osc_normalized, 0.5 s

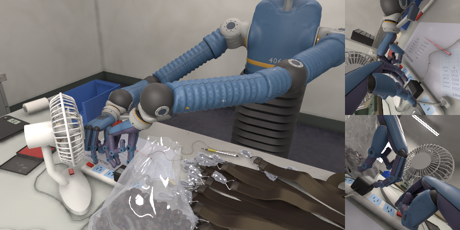R 993 -369 803, 55 17 -81, 83 0 56, 0, tips 22 47 90, 15 41 142, 6 34 80, -9 31 71. L 989 -262 824, 27 3 -96, 3 100 4, 46, tips 14 -9 145, 24 -70 142, 6 -70 143, -9 -36 58. Camera 1455 145 1300, -78 -42 -46, -48 88 2

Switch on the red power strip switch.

[-0.006, -0.189, -0.077, 0.004, -0.110, -0.005, 1.00, 0.000, 0.000, 0.000, 0.000, 0.000, 0.000, 0.000, 0.000, 0.000, 0.000, 0.000, 0.000, -0.329, 0.351, 0.389, 0.000, 0.000, 0.000, -0.15, 0.001, 0.042, -0.012, 0.000, -0.059, -0.003, 0.008, -0.063, -0.005, 0.000, 0.022, 0.069]
